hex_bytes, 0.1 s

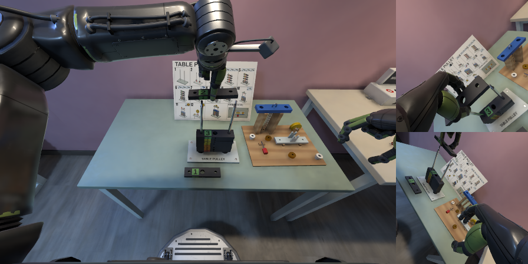R 396 300 210, -1 100 0, -41 0 91, 52, tips 15 13 124, 24 80 125, 7 81 125, -10 40 66, -21 39 60. L 49 259 395, -4 100 5, -17 5 -98, 34, tips 15 -20 124, 24 -71 125, 6 -68 126, -10 -43 56, -22 -42 51. Base. Head 0 49. Camera 583, 0 75 66, 100 0 0

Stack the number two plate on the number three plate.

7FC7FE80280080080074F80080080080080080080080080080080080080080080084B80B81681A7CE7F6CC8800800800800800800800800800800800800800800800800800800800800
